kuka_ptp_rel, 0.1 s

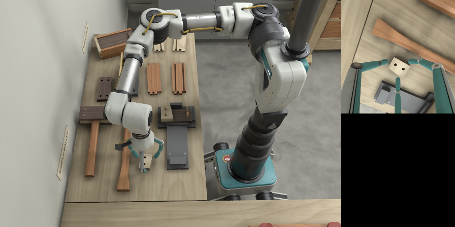R joints 98 3 -98 76 -84 84 -9, 503 158 28, 0 0 -100, -15 -99 0, 66, tips 0 -39 199, 35 20 200, -34 19 200. Torso joints 305. Camera 460 707 1125, -5 -56 -83, -99 10 -1

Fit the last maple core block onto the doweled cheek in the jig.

PTP_REL {A1 -0.04, A2 -0.01, A3 -0.04, A4 0.00, A5 -0.03, A6 -0.05, A7 0.02}
GRIP(66.3)
